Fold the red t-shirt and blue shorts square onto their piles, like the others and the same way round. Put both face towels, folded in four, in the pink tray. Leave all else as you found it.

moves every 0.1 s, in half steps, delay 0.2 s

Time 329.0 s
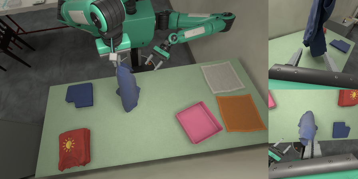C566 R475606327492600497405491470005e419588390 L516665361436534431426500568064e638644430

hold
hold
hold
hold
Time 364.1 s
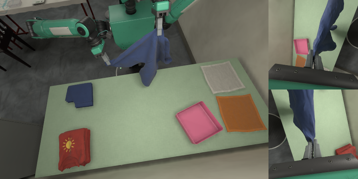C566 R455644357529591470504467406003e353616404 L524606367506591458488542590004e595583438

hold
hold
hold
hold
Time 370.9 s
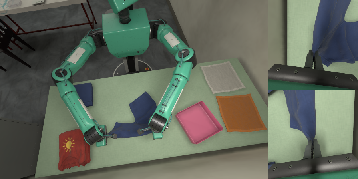C566 R441710259504600501512501401003e389643338 L520702263501599487487513598004e562636356

hold
hold
hold
hold
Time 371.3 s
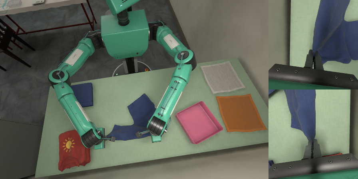C566 R440709257504600501512500401003e386643334 L519701261501599487487513598004e560635351

hold
hold
hold
hold
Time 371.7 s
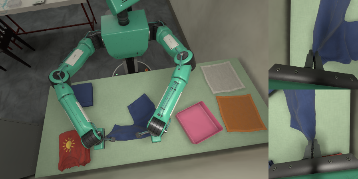C566 R440710256504600501512500401003e386643334 L519701261501599487488513598004e559636351

hold
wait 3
R497484508497504500500 L497482505497502498500
R491470513496506499500 L493464507494506498500
R484454523491510499500 L488442511491510496500
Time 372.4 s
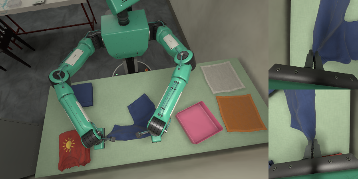C566 R440710256504600501512500401003e386643334 L519701261501599487487513598004e560636351

R480446528490514498500 L484428513489514495500
R479440529490514498500 L479420512487514494500e492458514
R481440531491514499500 L480420511487514494500e490456515
R481442533490514500500 L480422508487514494500e489460516
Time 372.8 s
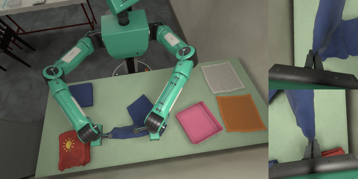C566 R437702260505600495505494400003e378637338 L516691262503598481495519598004e561630354

R483442535488516499500 L480422508486514495500e490464515
R485442536488516499500 L477424508486514495500e488468514
R486442537488514499500 L477422508487514494500e484468513
R488442538491514499500 L477422506487514494500e482470512
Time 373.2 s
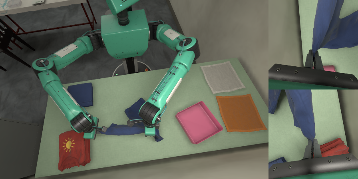C566 R433690266505599486495487401003e369630345 L512675264505596472505528596004e560620358

R489444536491516499500 L475422504487514494500e479472512
R492446536490516498500 L476424503486514492500
R492446539488516496500 L476424500486516492500
R495444543489518495500 L474424502487516491500
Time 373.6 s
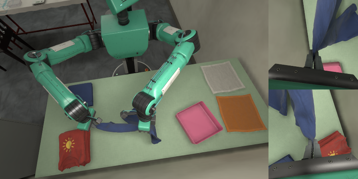C566 R430678274504598478484479404003e362623352 L506659264506593463517536592004e557612361

R496444544490518493500 L473424500489518488500e463478508
R498446545490518490500 L473426500489518488500e458478507
R498446545490520490500 L470426501489518488500e458480507
R497446547490520490500 L472424502489516488500e458484507
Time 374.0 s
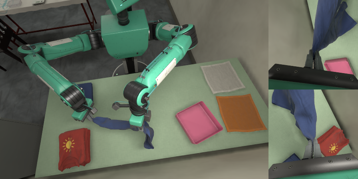C566 R429667282505595470471472408003e355619360 L501643264507588454530542585004e551607364

R500446549490520490500 L470424501489516488500e455486508
R499448550490520490500 L470426501489518488500e455488505
R500448552489520492500 L468426500489518488500e452490506
R499448553489520492500 L468426500488518489500e449492506
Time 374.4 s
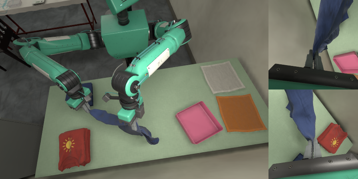C566 R428656291507592461456468416003e349615368 L494628264509584447544545578004e543602366

R502450553490518490500e486484534 L468430500488518489500
R502458546493514493500e489484529 L473440500490514490500
R501470533493512495500 L480456501493510493500
R503484517 L492476501495506497500
